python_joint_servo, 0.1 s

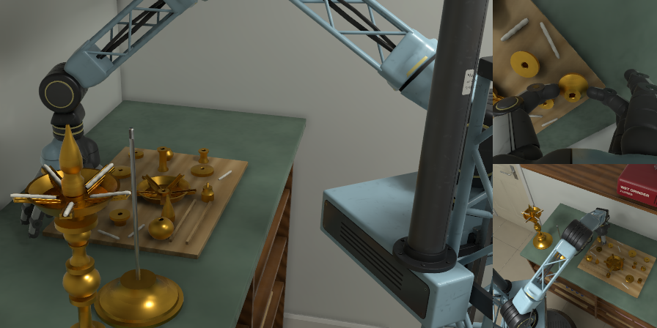R joints -33 54 23 83 -26 48 -32, 587 577 45, 1 0 -100, -11 99 0, 45, tips 0 -38 160, 30 96 176, 0 30 160, -30 96 176. Torso joints 546. Base. Camera -689 796 756, 81 -39 -43, -42 -91 3
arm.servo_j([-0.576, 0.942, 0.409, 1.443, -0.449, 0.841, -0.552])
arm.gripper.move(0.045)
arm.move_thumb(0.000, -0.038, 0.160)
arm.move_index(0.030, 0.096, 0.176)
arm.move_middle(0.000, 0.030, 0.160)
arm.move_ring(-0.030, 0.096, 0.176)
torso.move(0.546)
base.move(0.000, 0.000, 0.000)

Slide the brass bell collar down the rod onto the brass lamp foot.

arm.servo_j([-0.566, 0.870, 0.426, 1.511, -0.437, 0.850, -0.552])
arm.gripper.move(0.030)
arm.move_thumb(0.000, -0.022, 0.153)
arm.move_index(0.030, 0.095, 0.176)
arm.move_middle(0.000, 0.006, 0.148)
arm.move_ring(-0.030, 0.095, 0.176)
